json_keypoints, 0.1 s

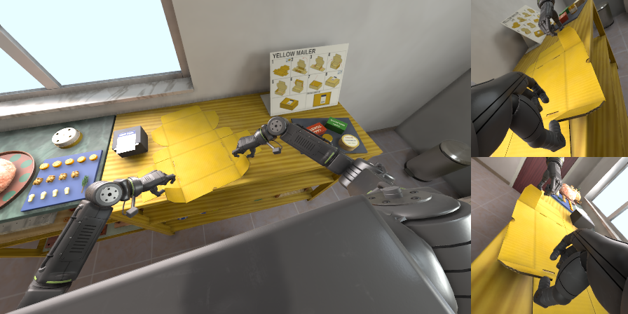R 447 -151 61, -3 20 -98, 22 96 19, 18, tips 14 17 89, 14 59 91, 5 37 62, -9 34 56, -18 33 50. L 402 160 59, 3 -20 -98, -51 84 -18, 19, tips 13 -16 89, 14 -60 92, 5 -37 62, -8 -34 56, -18 -33 50. Base. Head -17 58. Camera 115 -20 631, 51 -15 -85, -29 -96 0
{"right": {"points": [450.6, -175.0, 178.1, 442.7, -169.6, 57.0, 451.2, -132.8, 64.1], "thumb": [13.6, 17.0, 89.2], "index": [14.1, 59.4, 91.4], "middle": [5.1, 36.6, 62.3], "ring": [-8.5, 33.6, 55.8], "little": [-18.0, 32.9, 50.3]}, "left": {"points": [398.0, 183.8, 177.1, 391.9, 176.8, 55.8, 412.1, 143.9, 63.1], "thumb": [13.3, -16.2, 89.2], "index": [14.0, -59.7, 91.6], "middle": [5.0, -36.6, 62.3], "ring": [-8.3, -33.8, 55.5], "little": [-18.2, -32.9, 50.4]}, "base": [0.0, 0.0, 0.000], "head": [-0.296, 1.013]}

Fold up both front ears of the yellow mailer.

{"right": {"points": [445.1, -141.5, 186.1, 436.9, -129.3, 66.0, 444.3, -99.0, 72.8], "thumb": [16.1, 23.3, 88.8], "index": [14.4, 58.7, 91.5], "middle": [5.1, 36.7, 62.9], "ring": [-8.6, 34.4, 55.8], "little": [-17.2, 32.9, 50.3]}, "left": {"points": [403.5, 149.6, 185.2, 399.7, 135.9, 65.0, 416.0, 110.0, 71.5], "thumb": [16.3, -25.2, 87.2], "index": [14.0, -59.8, 91.6], "middle": [5.0, -36.7, 61.8], "ring": [-8.4, -34.0, 56.1], "little": [-17.9, -32.1, 49.9]}, "base": [0.0, 0.2, 0.000], "head": [-0.298, 1.011]}
